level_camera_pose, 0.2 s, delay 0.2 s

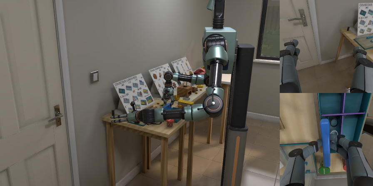R 221 712 1943, 2 100 -3, 84 -3 -54, 13, tips 0 -17 144, 12 13 146, -12 13 146. L -99 580 1385, -61 32 73, 78 4 63, 126, tips 0 75 145, 12 -74 147, -12 -74 147. Base. Camera 1661, 0 30 95, 100 1 0
R555678736502600497584497446013t500500500i500500500m500500500 L475645596439532573578504563126t500500500i500500500m500500500 B500500500

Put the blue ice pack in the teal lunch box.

R555684736502600497584497446000t500524488i500482492m500481492
